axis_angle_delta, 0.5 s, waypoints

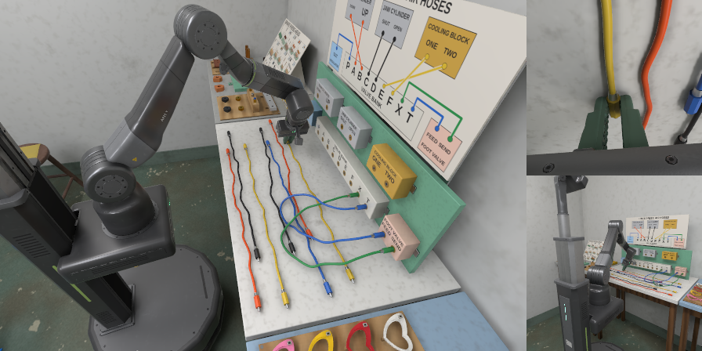R 661 168 816, 5 43 -90, -99 12 0, 12. Base. Camera 278 -635 1439, 24 70 -68, 94 -33 0

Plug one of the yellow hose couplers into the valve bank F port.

position: 0.7 3.8 4.2; rotation: 0.48 -0.06 -0.88 2.4; gripper: 0.0
base: 0.0 0.0 0.0
